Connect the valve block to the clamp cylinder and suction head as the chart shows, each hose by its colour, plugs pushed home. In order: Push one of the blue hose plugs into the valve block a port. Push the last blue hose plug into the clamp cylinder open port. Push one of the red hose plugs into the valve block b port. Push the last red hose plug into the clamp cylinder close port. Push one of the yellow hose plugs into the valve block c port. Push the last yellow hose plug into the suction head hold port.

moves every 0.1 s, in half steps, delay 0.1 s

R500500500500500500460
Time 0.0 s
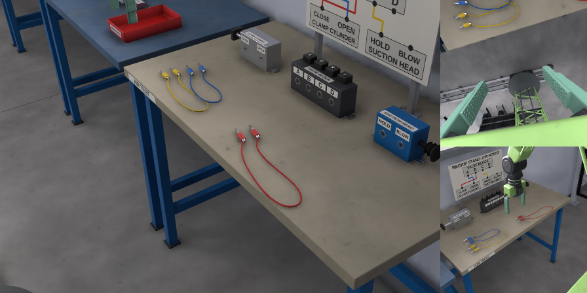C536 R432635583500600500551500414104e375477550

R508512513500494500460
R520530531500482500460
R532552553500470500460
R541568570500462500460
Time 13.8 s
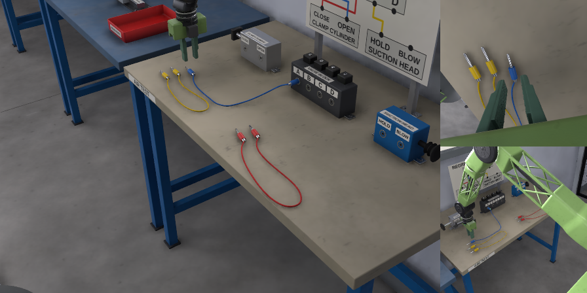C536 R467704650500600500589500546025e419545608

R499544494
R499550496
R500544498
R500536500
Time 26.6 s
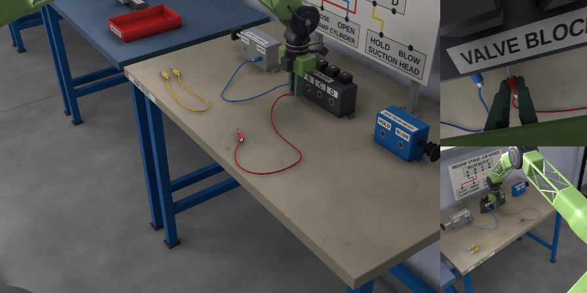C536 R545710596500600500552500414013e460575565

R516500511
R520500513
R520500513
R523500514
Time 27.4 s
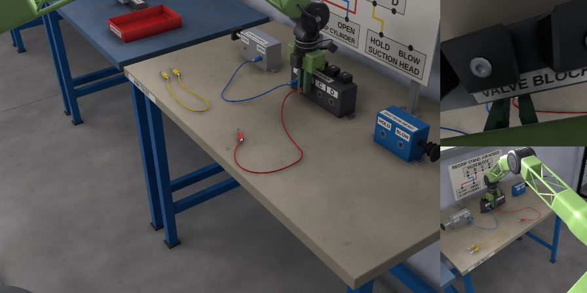C536 R551710600499600500551500414013e462583567

hold
hold
R505500503
R500500498
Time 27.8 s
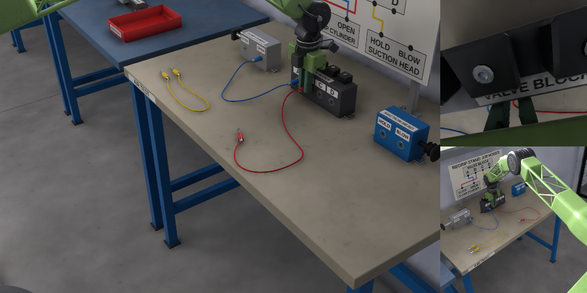C536 R551710600499600499551500414013e462583567

R498500498
hold
hold
R500500500500500500500
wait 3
R500500500500500500513
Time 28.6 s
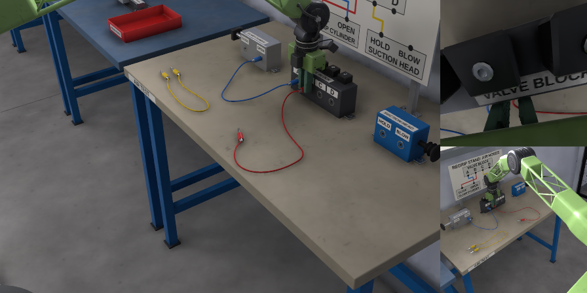C536 R552710600500600500551500414013e461582567

hold
hold
hold
R498490498
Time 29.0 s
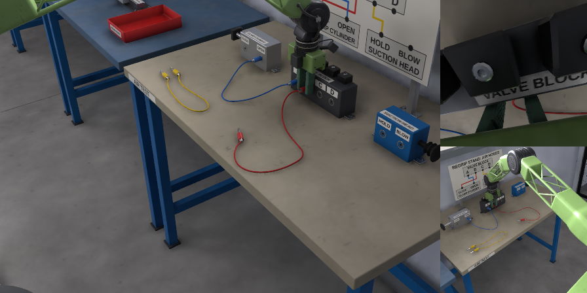C536 R552710600500600500551500414026e461582567

R491466494
R481448483500498502500
R461448464500492502500
R444466447500480500500
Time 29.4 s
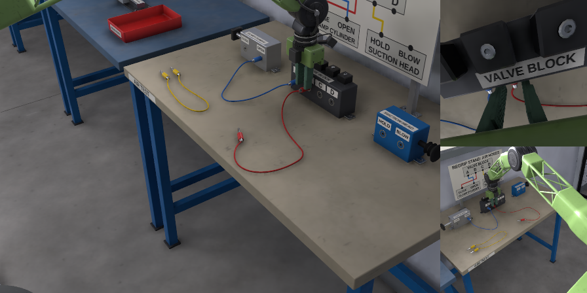C536 R548702597500600500552500415026e458570564

R427484432500458500500
R417502423500440500500
R416512417500434500500
R414512418498432500500
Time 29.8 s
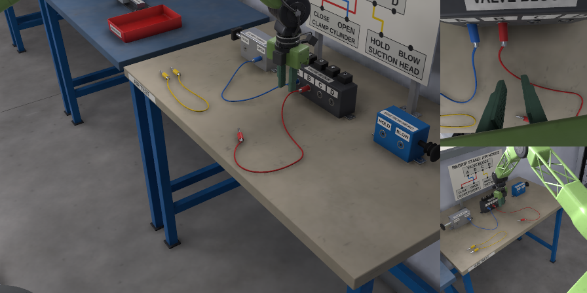C536 R532700582500600500578500438026e453553555

R414512418498432502500
R417512419500432502500
R421512420500434500500
R429510429498444500500
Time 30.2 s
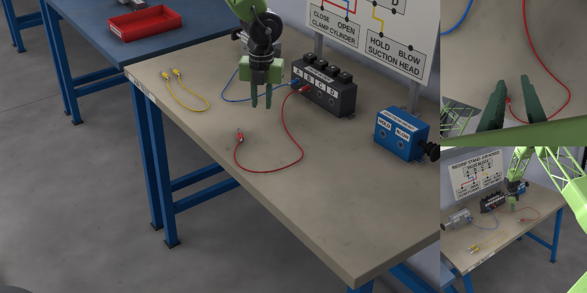C536 R513703564501600501599500485026e450543546

R444508449498464502500
R464506466500480502500
R483504485
R495500497
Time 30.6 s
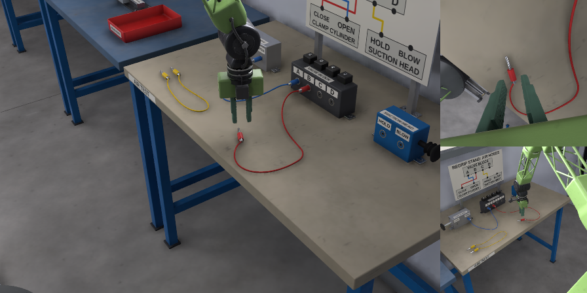C536 R503704554500600501600500510026e449539541

hold
hold
hold
R499522496
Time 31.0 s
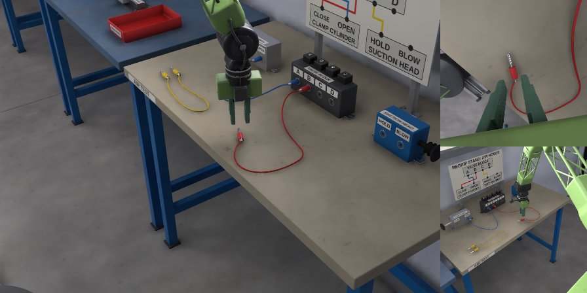C536 R503704554500600501600500509026e449539542

R499544494
R501552496
R500544498
R500536500
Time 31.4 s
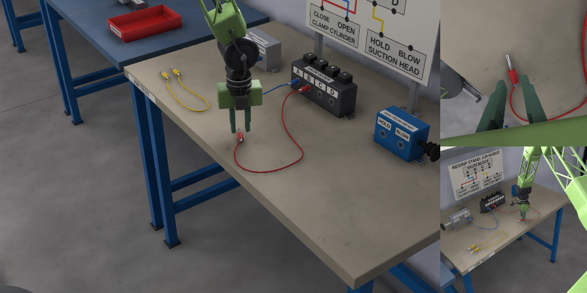C536 R503713553500600500600500509026e453547542

R500530500
R500516500
hold
hold
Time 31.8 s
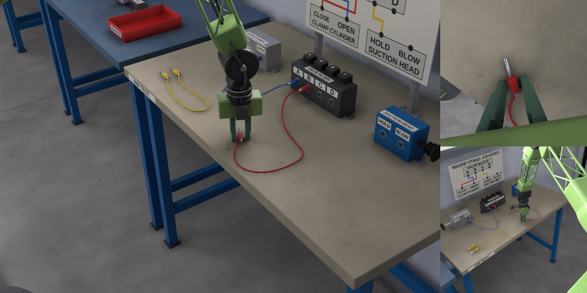C536 R503718553500600500600500509026e455550542

R500500500498500500474
hold
hold
hold
